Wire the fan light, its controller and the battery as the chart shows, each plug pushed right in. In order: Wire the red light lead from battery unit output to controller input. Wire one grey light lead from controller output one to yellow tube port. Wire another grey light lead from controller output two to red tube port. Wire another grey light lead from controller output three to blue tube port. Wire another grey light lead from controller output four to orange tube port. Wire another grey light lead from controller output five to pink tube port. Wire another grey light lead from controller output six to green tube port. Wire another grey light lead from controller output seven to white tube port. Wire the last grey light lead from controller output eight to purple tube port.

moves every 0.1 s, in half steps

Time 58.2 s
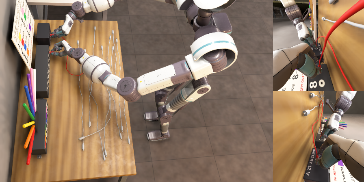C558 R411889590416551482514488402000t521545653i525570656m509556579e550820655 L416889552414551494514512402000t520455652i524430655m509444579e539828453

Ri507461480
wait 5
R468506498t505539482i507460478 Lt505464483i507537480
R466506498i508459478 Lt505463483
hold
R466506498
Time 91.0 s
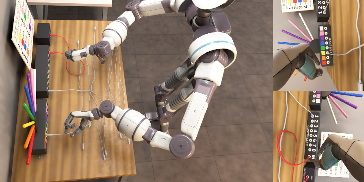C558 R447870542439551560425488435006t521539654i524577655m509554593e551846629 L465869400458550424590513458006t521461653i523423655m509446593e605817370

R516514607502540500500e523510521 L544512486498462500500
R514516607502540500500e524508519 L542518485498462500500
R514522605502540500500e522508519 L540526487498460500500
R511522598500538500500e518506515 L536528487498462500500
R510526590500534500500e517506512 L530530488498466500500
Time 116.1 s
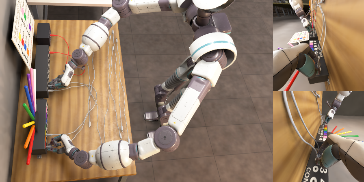C558 R425889486415550483513488402000t519545653i525572656m509556579e526824610 L438890386414551493515512402000t513456652i526431655m509444578e585813377

R498506502500502500500i499500500 L494496499
R494496503500506500500t501500500i500500499 L482490500500496500500t501500499i500500499
R494484503500510500500t501499500i500500499e494490501 L472484500500492500500i500500499
R505464507500518500500t501495500i499503499m500500501 L475474503500484500500t500505500i500496499m500500501
R520448515500526500500t501494500i499506499m500501504 L487466506500476502500t499506501i498495500m500501507
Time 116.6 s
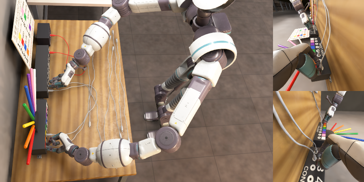C558 R426884487414550491503488401003t519541653i524574655m509556579e525823611 L436887386415551485524512404000t520458652i527429654m509444579e587812376

R540446536500530500500t502496500i500504499m500498508 L505456511500472502500t499507501i498493500m500502509
R553448557500532500500i500502500m500496507 L519450513500472502500t500505501i497491501m500502509
R556458578500532500500m499498507 L532456518500472500500t503501501i497492502m499500507
R553470588500532502500i500499500m499500506e534510565 L541464524500472500500t502498500i498498501m499499505
R546476593502532502500t500500501i500499500m500502504 L541466528500472502500i500502500m500500503
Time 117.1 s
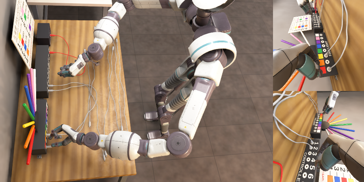C558 R439873507415551516475488404006t521539653i524577655m508554591e532824626 L443876390422550463549512413009t521462653i523420655m508446591e599808368

R544480595502532502500m500500503 L542472532500472502500m500500502
R542484596502532500500m500500502 L542476534500470500500
R540488598500534500500e536506549 L541478538500470500500i500501500m500499501
R537490600500534502500e534502545 L539482539500472502500
R537492600502534502500e535504543 L539486539498472502500
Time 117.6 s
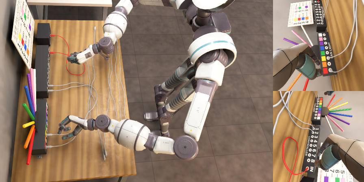C558 R450870534423551540448488416006t521539654i524577655m508554593e542825641 L455871399434550444570512430006t521461653i524423655m509446593e608812367

R535494599502534500500e535502541 L539490541498470500500
R535498599502532500500e535502541 L539492543500470500500
R533500601502532500500e533500539 L537494543500470502500
R533504601502534500500e534500537 L539500543498470500500
R533502601502534500500e532496534 L537500543498470500500
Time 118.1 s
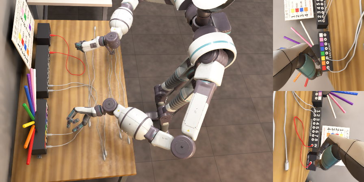C558 R460870559437551559428488432006t521539654i524577655m508554593e552825653 L466869408450550429585512449006t521461653i524423655m509445593e608820371

R533504603502534500500e534494535 L535502541498470500500
R531510603502534500500e534496535 L535510543498470500500
R529510601500532502500e532494532 L532508545498470502500
R531514603500532500500e532494532 L535514543498470500500
R531516603502534500500e532492530 L533516543498470500500
